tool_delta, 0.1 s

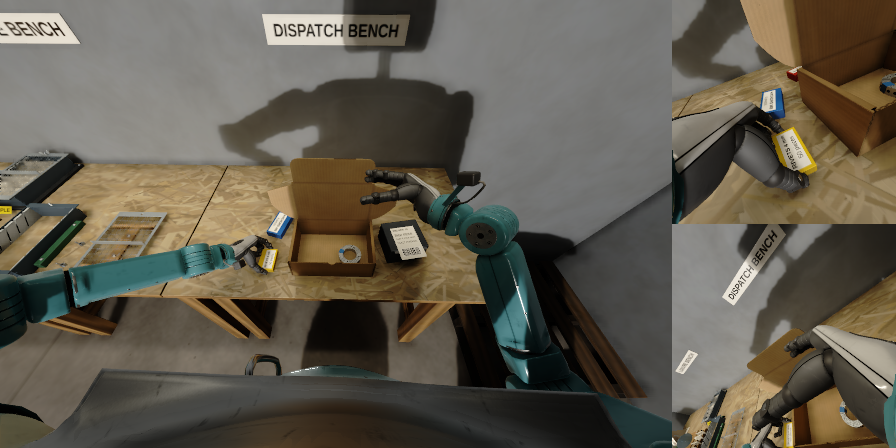R 68 313 350, -98 10 17, 19 27 94, 96, tips 15 -12 123, 21 106 124, 4 106 125. L -218 622 357, 44 90 -2, -4 0 -100, 46, tips 15 -5 125, 15 -90 126, 6 -44 71. Base. Head 2 51. Camera 643, 0 78 63, 100 0 0

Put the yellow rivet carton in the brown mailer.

R500500500 L510500479500500500485t501483499i501516500m500500498
